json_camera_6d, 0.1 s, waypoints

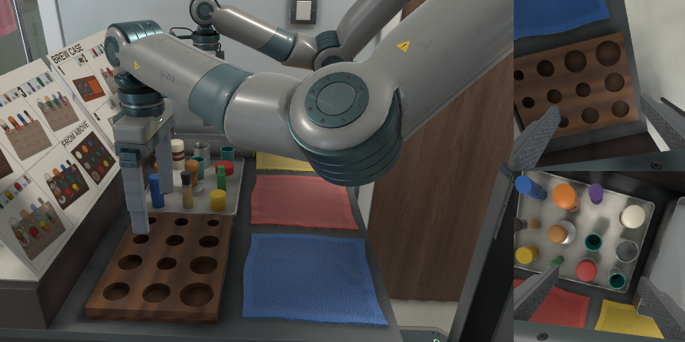R -128 -156 1129, -1 89 46, -7 -46 89, 116. L -172 56 717, -1 89 45, -13 45 -88, 117. Base. Camera 571, 1 -89 -46
{"right": {"position": [-0.128, -0.156, 1.129], "rotation": [-0.998, 0.019, -0.066, -0.067, -0.457, 0.887], "gripper": 0.116}, "left": {"position": [-0.172, 0.056, 0.717], "rotation": [0.992, 0.068, -0.107, -0.127, 0.450, -0.884], "gripper": 0.117}, "base": [0.000, 0.000, 0.000]}

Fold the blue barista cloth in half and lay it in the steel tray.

{"right": {"position": [-0.100, -0.128, 1.100], "rotation": [-0.973, 0.095, -0.211, -0.231, -0.447, 0.864], "gripper": 0.111}, "left": {"position": [-0.142, 0.067, 0.718], "rotation": [0.957, 0.141, -0.252, -0.289, 0.432, -0.854], "gripper": 0.111}, "base": [0.000, -0.001, 0.000]}
